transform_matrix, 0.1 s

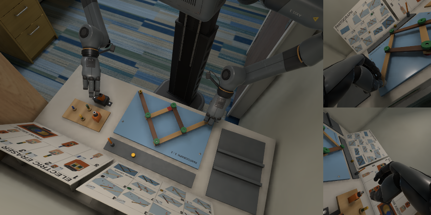R 534 -111 990, 46 11 -88, 58 72 39, 30, tips 17 23 123, 26 70 124, 6 70 124, -13 40 67. L 297 326 883, -1 1 -100, -98 -21 0, 8, tips 17 -34 123, 25 -58 124, 6 -59 124, -14 -43 56. Base. Camera 748 364 1696, -40 -26 -88, -58 81 3
right matrix: -0.672 0.578 0.463 0.534 0.690 0.716 0.108 -0.111 -0.270 0.392 -0.880 0.990; gripper: 0.030; thumb: 0.017 0.023 0.123; index: 0.026 0.070 0.124; middle: 0.006 0.070 0.124; ring: -0.013 0.040 0.067
left matrix: 0.212 -0.977 -0.005 0.297 -0.977 -0.212 0.005 0.326 -0.006 0.004 -1.000 0.883; gripper: 0.008; thumb: 0.017 -0.034 0.123; index: 0.025 -0.058 0.124; middle: 0.006 -0.059 0.124; ring: -0.014 -0.043 0.056
base: 0.000 0.000 0.000

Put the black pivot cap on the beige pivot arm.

right gripper: 0.031; middle: 0.006 0.071 0.124
left matrix: 0.212 -0.977 -0.005 0.297 -0.977 -0.212 0.005 0.327 -0.006 0.004 -1.000 0.878; gripper: 0.000; thumb: 0.019 -0.049 0.118; index: 0.024 -0.051 0.121; middle: 0.006 -0.050 0.120; ring: -0.013 -0.042 0.056
